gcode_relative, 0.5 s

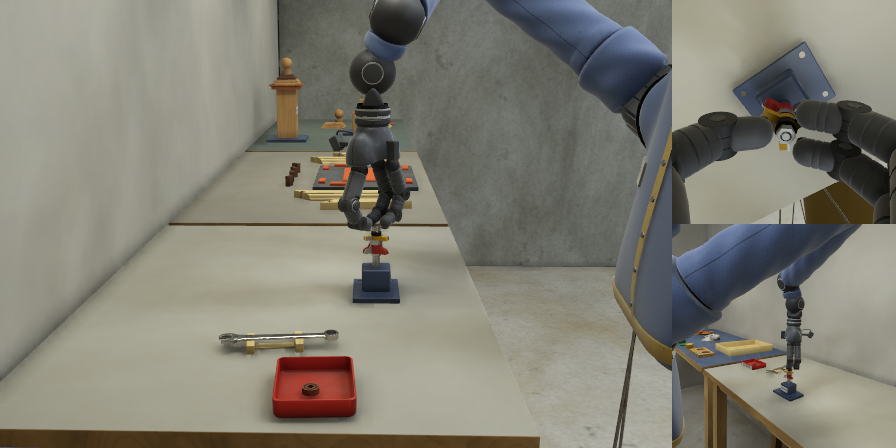R 587 -75 119, 0 -1 -100, -50 -87 1, 14, tips 0 -19 159, 15 17 160, -15 18 160. Base. Camera 447 1229 440, 15 -96 -23, -99 -15 -1

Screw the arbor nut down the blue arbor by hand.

G91 G1 X-0.9 Y6.5 Z0.0 A0.4 B0.2 C52.9 S14.4
